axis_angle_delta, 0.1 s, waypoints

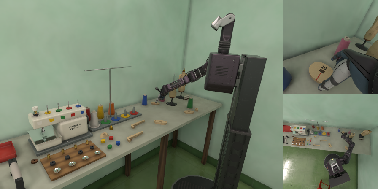R 545 -436 49, 46 0 -89, 3 -100 2, 51, tips 12 -4 105, 13 83 105, 5 37 62, -8 34 55, -18 33 50. Base. Camera 107 1169 625, 34 -89 -30, -93 -37 5

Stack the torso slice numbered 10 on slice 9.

position: 0.2 -0.1 -0.4; rotation: -0.11 -0.02 0.99 0.9; gripper: 5.1; thumb: 0.0 -0.1 0.0; index: 0.0 0.0 0.0; middle: 0.0 0.0 -0.2; ring: 0.0 -0.1 -0.2; little: 0.0 0.0 -0.1
base: 0.0 0.0 0.0
